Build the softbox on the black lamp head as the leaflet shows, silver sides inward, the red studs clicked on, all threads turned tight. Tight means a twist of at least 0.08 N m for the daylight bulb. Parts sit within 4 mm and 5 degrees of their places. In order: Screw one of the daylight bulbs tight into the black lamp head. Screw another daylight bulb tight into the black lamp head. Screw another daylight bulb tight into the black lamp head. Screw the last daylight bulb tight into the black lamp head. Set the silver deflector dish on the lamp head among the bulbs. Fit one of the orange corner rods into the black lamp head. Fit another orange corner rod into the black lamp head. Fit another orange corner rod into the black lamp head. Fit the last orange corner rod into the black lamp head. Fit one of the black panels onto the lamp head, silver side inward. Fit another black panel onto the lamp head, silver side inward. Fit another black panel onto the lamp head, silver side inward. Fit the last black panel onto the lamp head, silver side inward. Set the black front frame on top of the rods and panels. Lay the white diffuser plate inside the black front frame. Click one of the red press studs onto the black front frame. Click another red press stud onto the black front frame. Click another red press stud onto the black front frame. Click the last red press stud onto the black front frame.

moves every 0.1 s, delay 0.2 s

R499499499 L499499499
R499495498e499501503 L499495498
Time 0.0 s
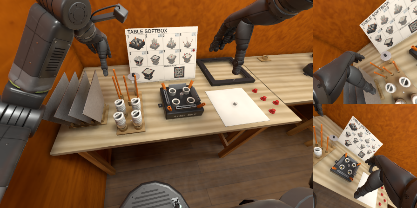C550 R548546328500600500482500598096t515488623i521606624m504606625r487607622l472604602e621532284 L456566350500600500519500402096t515512623i521394624m504394625r487393622l472396602e413569292 E490545

R499487497501500500500e496501508 L500487498e503490498
R499478497e494497511 L500477497501500500500e506483496
R499473497e492492511 L499472498e508479496
R499471498e491490511 L499471498e510479497
R499474499e491489510 L499475499e510481497
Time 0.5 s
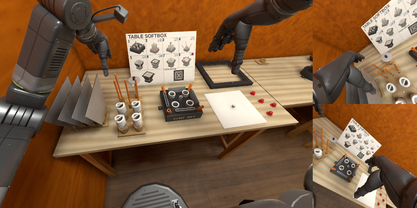C549 R547545331500600501482499598096t515488623i521606624m504606625r487607622l472604602e618539291 L456564353500600500519500402096t515512623i521394624m504394625r487393622l472396602e414571294 E490545

R499477501e493489507 L499479500e509483496
R499483501e496489504 L499484500e506485495
Re497495504 L499491500e504491496
R499498499
R499500499499500500500
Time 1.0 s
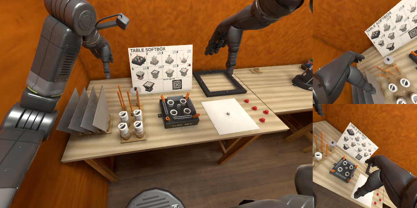C547 R547548335500600500482500598096t515488623i521606624m504606625r487607622l472604602e614545298 L455568357500600500519500402096t515512623i521394624m504394625r487393622l472396602e417574297 E490545

L499499499
L499498499500500500500
L499498498
B500499500
B501495499
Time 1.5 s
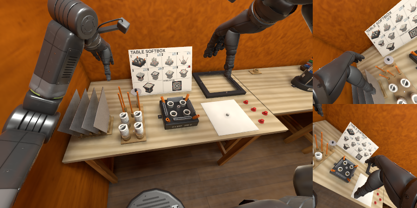C547 R547548335500600499482501598096t515488623i521606624m504606625r487607622l472604602e614545299 L455568357500600500519500402096t515512623i521394624m504394625r487393622l472396602e417574296 E490545

B503488497
B504480495
B506473493
B507467492
B509460491
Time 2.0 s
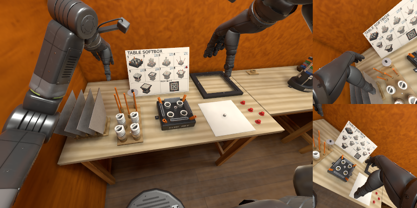C547 R547548335500600500482500598096t515488623i521606624m504606625r487607622l472604602e615545299 L455568358500600500519500402096t515512623i521394624m504394625r487393622l472396602e418574297 E490545

B510455490
B511450488
B511446487
B512442486
B512440485
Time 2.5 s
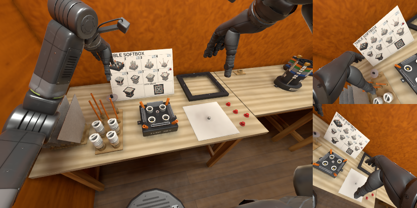C547 R547548335500600499482501598096t515488623i521606624m504606625r487607622l472604602e615545299 L455568357500600500519500402096t515512623i521394624m504394625r487393622l472396602e418574296 E490545

B513438485
B513437485
B513435485
B513435484
B513437485
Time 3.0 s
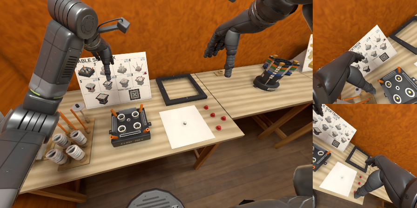C547 R547548335500600499482501598096t515488623i521606624m504606625r487607622l472604602e611545298 L455568357500600500519500402096t515512623i521394624m504394625r487393622l472396602e414574294 E490545

B513440486
B512443487
B511447487
B510451488
B510456489
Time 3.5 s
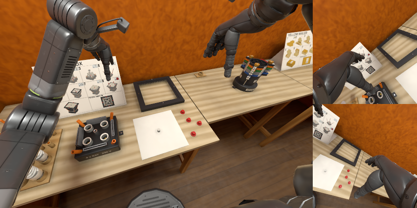C547 R546548335500600499482501598096t515488623i521606624m504606625r487607622l472604602e611545298 L454568357500600500519500402096t515512623i521394624m504394625r487393622l472396602e414574294 E490545

B509461491
B507468492
B505475494
B504482495
B502489497
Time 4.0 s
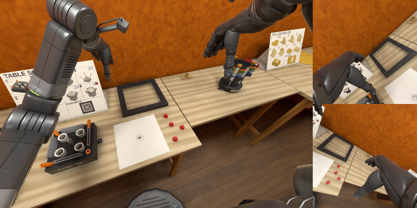C547 R546548335499600499482501598096t515488623i521606624m504606625r487607622l472604602e611545298 L454568357500600500519500402096t515512623i521394624m504394625r487393622l472396602e415574295 E490545

hold
hold
hold
hold
hold
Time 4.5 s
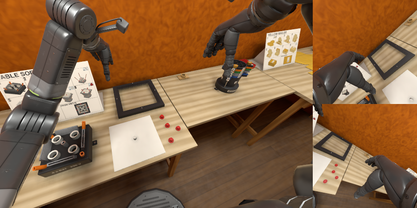C547 R546548335500600500482500598096t515488623i521606624m504606625r487607622l472604602e614545299 L454568357500600500519500402096t515512623i521394624m504394625r487393622l472396602e417574296 E490545

hold
hold
hold
hold
E503500
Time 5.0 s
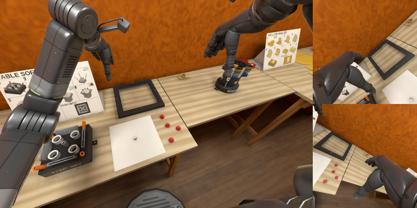C547 R547548335500600499482501598096t515488623i521606624m504606625r487607622l472604602e614545299 L455568357500600500519500402096t515512623i521394624m504394625r487393622l472396602e417574296 E490545

E519499
R500499499 L500499499 E548498
E583496
E614495
E634494
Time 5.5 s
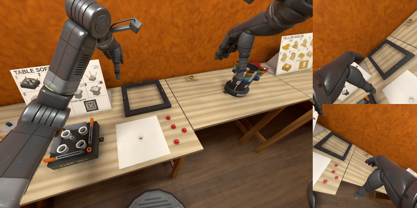C546 R563548327500600500497500600096t515488623i521606624m504606625r487607622l472604602e624545280 L476568363500600500503500400096t515512623i521394624m504394625r487393622l472396602e429574309 E499544

E640494
E632495
E609496
E575497
hold
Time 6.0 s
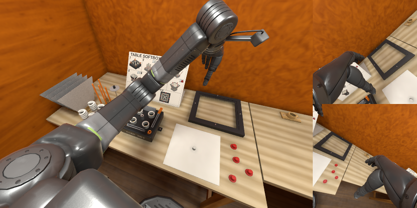C544 R611549265499600500562500579096t515488623i521606624m504606625r487607622l472604602e628546190 L567569349500600500439500421096t515512623i521394624m504394625r487393622l472396602e496575336 E538543

hold
hold
hold
hold
hold
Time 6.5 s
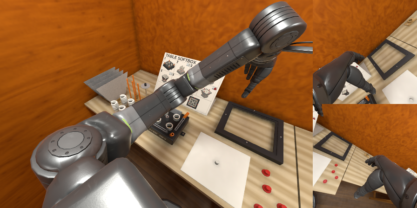C544 R615549249499600500572500569096t515488623i521606624m504606625r487607622l472604602e621546173 L583569338500600500428500431096t515512623i521394624m504394625r487393622l472396602e511575336 E546542

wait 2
L497498502
L494497506501499500500
L490496512502498499500e490496508
L486495516503498499500e484494512
L482494520504498499500e480492515
L478493523505497500500e477491516
L475492527506496500500e473489517
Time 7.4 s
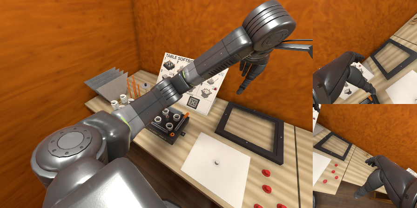C544 R615549249499600500572500569096t515488623i521606624m504606625r487607622l472604602e621546173 L578567344501600504430503429096t515512623i521394624m504394625r487393622l472396602e506573340 E546542

L470490530506496500500e467487518
L465490532506495500500e460486519
L460490533506494500500e456485518
L456491533506494501500e452485516
L452491533505494501500e449484513
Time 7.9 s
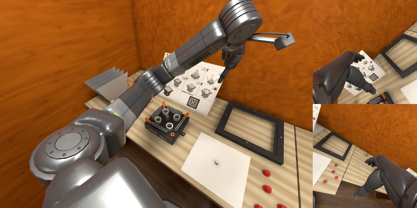C544 R615549249499600500572500569096t515488623i521606624m504606625r487607622l472604602e621546172 L561563361499599516437512424096t515512623i521394624m504394625r487393622l472396602e488567349 E546542

L448492531505493501500e444484510
L444493529504492501500e441485506
L441495526503492502500e440485501
L438496523502492502500e439486496
L436498519502491501500e438488491
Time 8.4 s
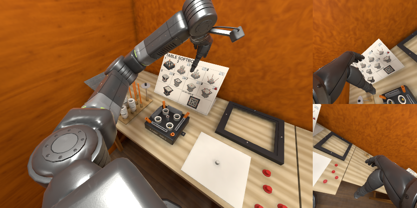C544 R615549249499600500572500569096t515488623i521606624m504606625r487607622l472604602e621546172 L537560375495597522445516418096t515512623i521394624m504394625r487393622l472396602e460559353 E546542

L434501515501491501500e437490486
L434503511499491501500e438491481
L435505506498491501500e442493477
L436507502497490500500e444497473
L440509497496491499500e448499469
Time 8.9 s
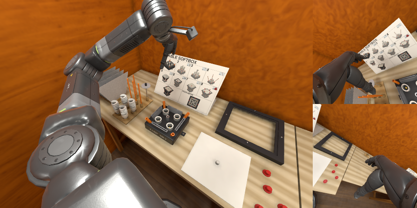C544 R615549249499600500572500569096t515488623i521606624m504606625r487607622l472604602e622546172 L505561382490597521458515410096t515512623i521394624m504394625r487393622l472396602e430554345 E546542

L444511493495491498500
L448513490495491498500
L452514488495492497500e461505465
L457514486495492497500e465507465
L462514485495493496500e472509467
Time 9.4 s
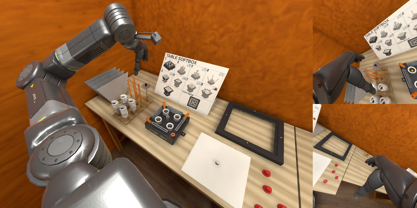C544 R615549249500600500572500569096t515488623i521606624m504606625r487607622l472604602e622546173 L477567379491599513473510404096t515512623i521394624m504394625r487393622l472396602e406554328 E546542

L467513485495493496500
L473513485495494496500
L478511486495495497500
L483509488496496497500
L487508490497497498500e491506483
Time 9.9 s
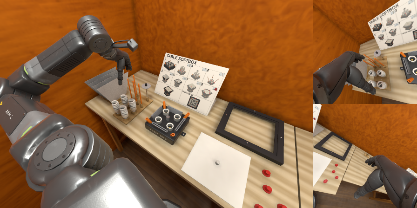C544 R615549249500600500572500569096t515488623i521606624m504606625r487607622l472604602e622546173 L460575370498600503485502401096t515512623i521394624m504394625r487393622l472396602e394558313 E546542

L491505492498498498500e494508488
L495503495e497506493
L498501498499499500500e498500496
Le500499500
hold
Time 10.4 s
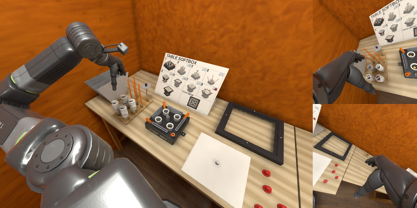C544 R615549249500600500572500569096t515488623i521606624m504606625r487607622l472604602e622546173 L457577367500600500488500401096t515512623i521394624m504394625r487393622l472396602e391561307 E546542

hold
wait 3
L502499500
L503498500
hold
hold
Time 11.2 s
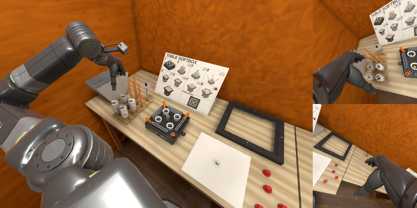C544 R615549249500600500572500569096t515488623i521606624m504606625r487607622l472604602e622546173 L457577367500600500488500401096t515512623i521394624m504394625r487393622l472396602e392560307 E546542

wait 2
Li501500500r500511501l500502501
Li502500500m501500500r500542494l502524507
Lm502500500r502564467l506554496
Li502500500r503552448l507562468
Lr502523454l504539454
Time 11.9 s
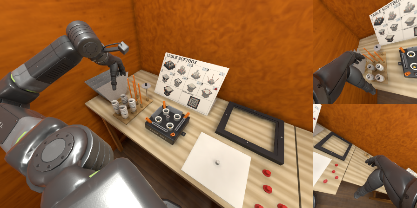C544 R615549249500600500572500569096t515488623i521606624m504606625r487607622l472604602e622546173 L457577367500600500488500401096t515512623i523395624m505394625r488436615l474421609e392560307 E546542

Lr501504475l502512462
hold
Li500502501r500501497
L500506501500499500500t500494501i500509501m500506500r500500498l500500498
L497516501500497500500t500489501i500514501m500512500
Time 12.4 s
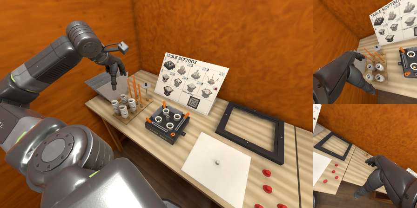C544 R615549249500600500572500569096t515488623i521606624m504606625r487607622l472604602e622546173 L457577367500600500488500401096t515512623i524395624m506394625r490460568l479461561e392560307 E546542

L494531503500494500500t500488501i500512500m500512500
L490547505500491500500t500487500i500510499m500512500
L488559507500489500500t500487500i500511500m500512500e493500483
L488563507500488500500t500489500i500505500m500512500e495501489
L491560506500488499500t500494500i500505500m500505500e498500496
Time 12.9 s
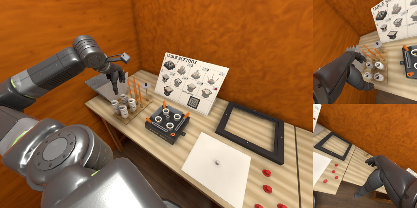C544 R615549249500600500572500569096t515488623i521606624m504606625r487607622l472604602e622546173 L454592369500600500498500400072t515497624i524412625m506409625r490460566l478461560e389560301 E546542

L495551504501490500500t500499500i500501500m501500500e501498503
L499542502501494500500t500491500i500506500m500503500r500500499l501500499e503500506
L501533501501497500500t500499500i500501500m500502500r500499500l501500500e503502506
L502526500500499500500t500492500i500504500m500505500r500500499l500500499
L501520500t500503500i500498500m500501500r500500501l500500501
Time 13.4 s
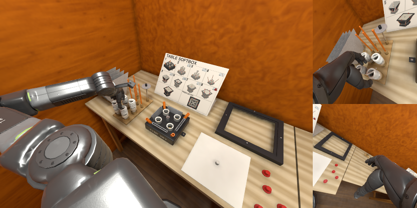C544 R615549249500600500572500569096t515488623i521606624m504606625r487607622l472604602e622546173 L450620371501600500514500401050t515485624i524420625m506418625r490460565l479461559e389560301 E546542

L501513500l500501500
Li500498500m500499500l501500500
Lm500499500
L501499500
hold
